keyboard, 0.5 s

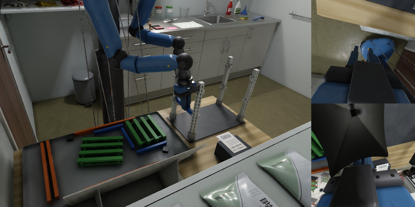R 175 580 848, 15 99 -6, 88 -11 47, 11. L 188 615 1185, 16 97 -20, -86 4 -50, 29. Base. Camera 730, 3 56 83, 100 -5 0

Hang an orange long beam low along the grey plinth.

R> a3 r16 w1 z10
